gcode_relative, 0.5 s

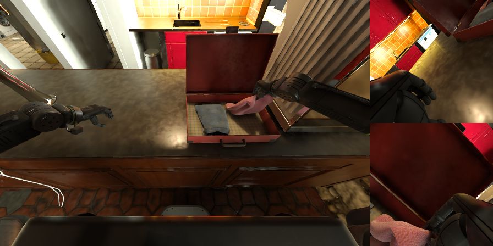R 596 -332 170, 25 0 -97, 97 1 25, 3, tips 1 24 103, 18 37 104, 3 42 106, -12 42 103, -24 41 92. L 468 342 133, 16 -7 -98, -90 41 -17, 32, tips 13 -17 105, 17 -62 105, 3 -62 105, -10 -62 102, -23 -64 92. Base. Head 0 52. Camera 129 0 555, 62 0 -79, 0 -100 0

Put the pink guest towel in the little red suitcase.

T1 G91 G1 X-30.4 Y0.1 Z-26.0 A-0.2 B1.0 C0.1 S0.0
T2 G91 G1 X0.0 Y0.0 Z0.0 A0.0 B0.0 C0.0 S32.3
